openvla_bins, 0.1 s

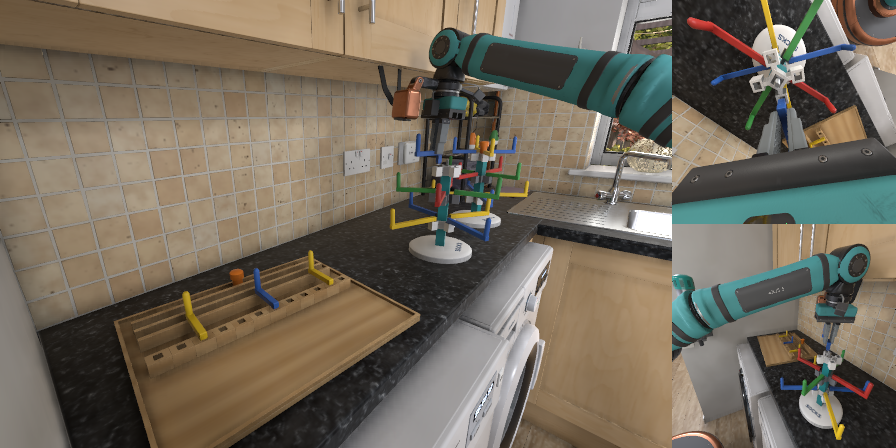R 255 -190 803, -8 96 28, 35 29 -89, 11. Base. Camera 363, -2 -95 -31

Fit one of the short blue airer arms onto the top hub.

127 130 128 128 128 128 0 128 128 128
